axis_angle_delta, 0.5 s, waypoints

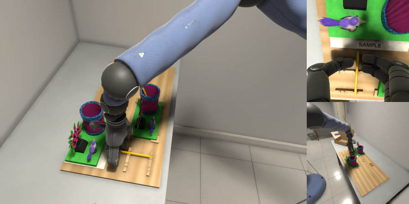R 823 90 779, 0 0 -100, 34 -94 0, 20, tips 0 -22 159, 15 20 160, -15 20 160. Base. Camera 569 408 1469, 28 -63 -72, -88 -47 7

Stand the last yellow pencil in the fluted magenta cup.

position: 0.0 0.0 0.0; gripper: 0.4; thumb: 0.0 0.8 0.0; index: 0.0 -0.8 0.0; middle: 0.0 -0.8 0.0
base: 0.0 0.0 0.0
